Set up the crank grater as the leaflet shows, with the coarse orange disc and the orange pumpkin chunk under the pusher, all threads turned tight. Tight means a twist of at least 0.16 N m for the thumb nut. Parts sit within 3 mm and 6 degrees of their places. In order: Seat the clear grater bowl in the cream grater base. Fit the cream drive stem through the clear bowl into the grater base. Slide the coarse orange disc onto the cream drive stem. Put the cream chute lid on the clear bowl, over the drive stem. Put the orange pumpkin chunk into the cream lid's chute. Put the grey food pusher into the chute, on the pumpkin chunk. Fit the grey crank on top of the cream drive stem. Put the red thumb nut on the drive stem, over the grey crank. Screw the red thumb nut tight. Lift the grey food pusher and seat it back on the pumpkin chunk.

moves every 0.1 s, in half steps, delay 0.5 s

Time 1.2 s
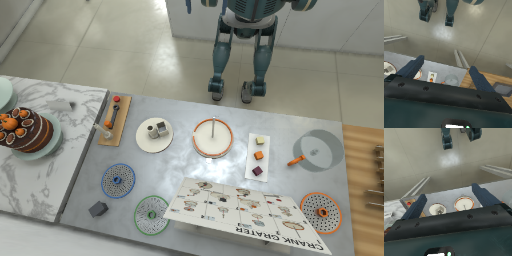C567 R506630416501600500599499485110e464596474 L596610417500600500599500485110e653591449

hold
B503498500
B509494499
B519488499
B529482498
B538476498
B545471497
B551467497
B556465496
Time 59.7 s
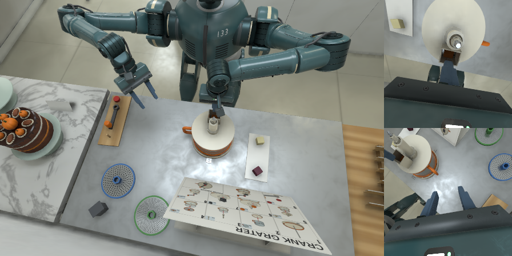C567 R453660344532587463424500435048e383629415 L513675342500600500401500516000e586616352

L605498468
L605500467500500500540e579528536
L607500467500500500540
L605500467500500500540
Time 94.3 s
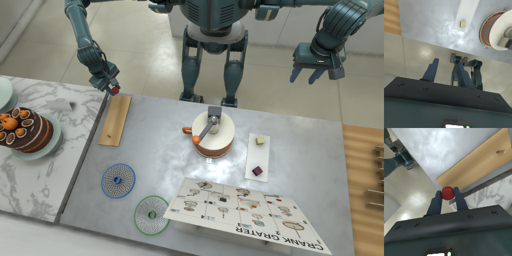C567 R407686374499600499453499412029e381625444 L579641348500600500401500516045e630609396

R563480467500460500500
R563480469500460498500
R563480469500462498500
R563480469500462500500
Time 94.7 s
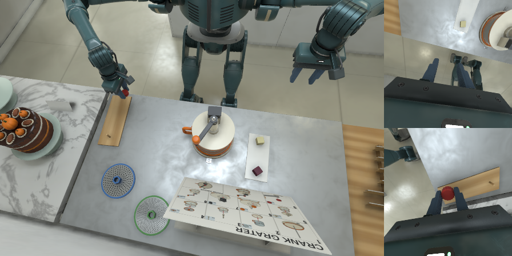C567 R420682368500600500480499402029e385620434 L579641348500600500401500516045e629610396

R563480467500462500500e541482449
R563480467500460500500e543482451
R563480469500460500500e545486453
R563482469500462500500e545488457
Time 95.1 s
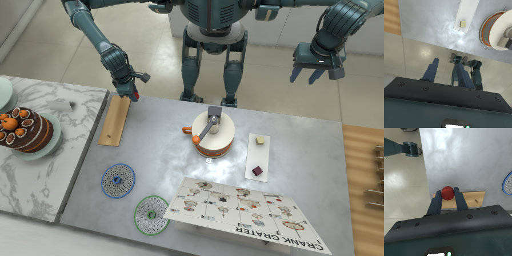C567 R434678361500600500508500400029e391617422 L579641348500600500401500516045e629610396

R563480469500462500500
R563478467500460500500
R563482469500460500500
R563482469500462498500
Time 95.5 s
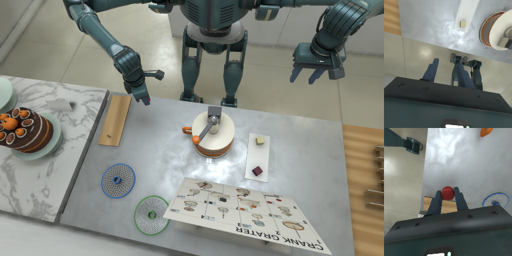C567 R447673354500600500535500406029e399614412 L579641348500600500401500516045e629609396

R563480469500462500500
R563480469500462500500
R565480469498460500500
R563480469498460500500
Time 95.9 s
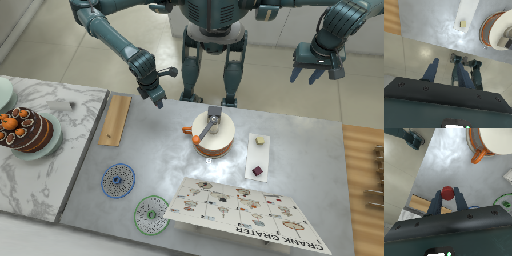C567 R462669347500600500563500422029e412612401 L579641348500600500401500516045e629610396

R563480469500462500500
R563482469500462500500
R563484469500460500500
R563486467500460500500
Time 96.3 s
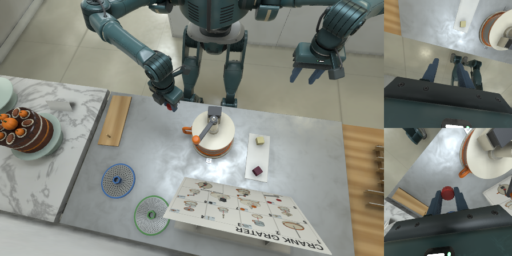C567 R473665342500600500580500440029e421611395 L579641348500600500401500516045e629610396

R565490467500462500500
R565492469498462500500
R563494469498462500500
R557496471500466500500
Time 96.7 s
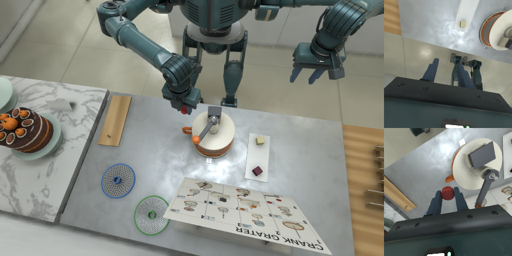C567 R487661335500600500594500465029e435611389 L579641348500600500401500516045e629610396

R550498475500470500500
R534498483498480500500
R520498490498488500500
R508500494500494500500
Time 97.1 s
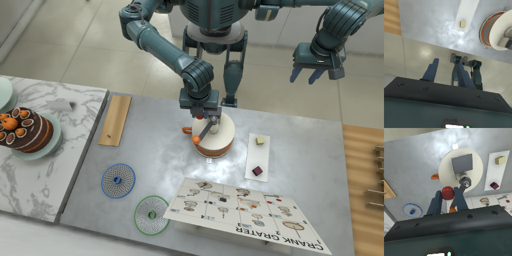C567 R500659328500600500600500492029e453613386 L579641348500600500401500516045e629610396

hold
hold
R500500500
hold
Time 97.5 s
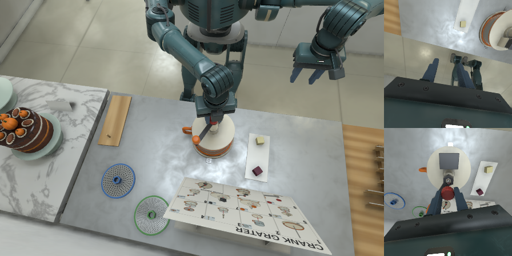C567 R510659323500600500599500513029e471615386 L579641348500600500401500516045e629610396

hold
hold
R498502512
R496504524
R495502526
